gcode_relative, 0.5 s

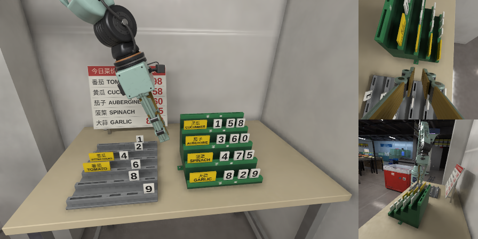R 792 317 162, 34 1 -94, 1 -100 -1, 22. Base. Camera 783 -219 456, 11 90 -41, 99 -12 1

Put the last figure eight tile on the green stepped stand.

G91 G1 X-51.5 Y-27.4 Z-31.1 A0.1 B-5.6 C-0.2 S22.0
